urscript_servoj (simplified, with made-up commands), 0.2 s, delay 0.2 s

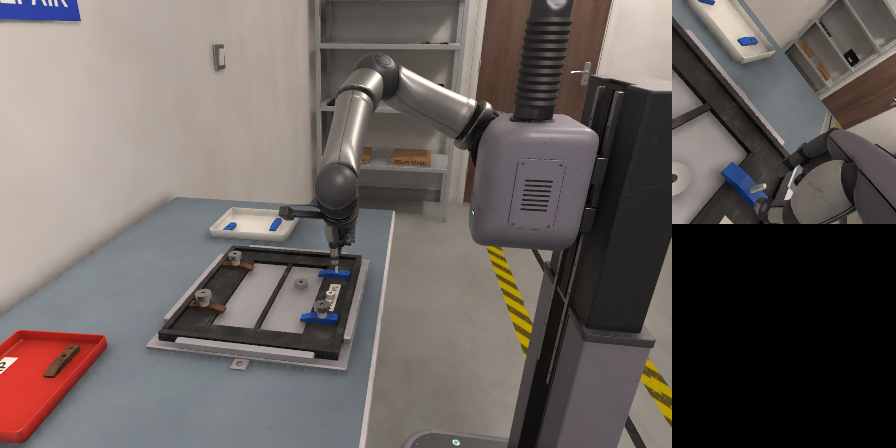R joints 119 -2 61 101 115 97 -1, 372 27 56, 1 -2 -100, 0 -100 2, 16, tips 13 20 104, 12 59 106, 6 38 59, -9 34 54. Torso joints 706. Base. Camera 249 796 458, 15 -91 -40, -99 -16 0
servoj([2.0727, -0.0276, 1.0636, 1.7707, 2.0080, 1.6847, -0.0245])
rq_move(205)
set_thumb([0.013, 0.020, 0.104])
set_index([0.012, 0.059, 0.106])
set_middle([0.006, 0.038, 0.059])
set_ring([-0.009, 0.034, 0.054])
set_torso([0.706])
set_base([0.000, 0.000, 0.0000])

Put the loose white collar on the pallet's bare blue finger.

servoj([2.0417, -0.2138, 1.1290, 1.6545, 1.8620, 1.6649, -0.2809])
rq_move(206)
set_middle([0.005, 0.038, 0.061])
set_ring([-0.009, 0.034, 0.056])
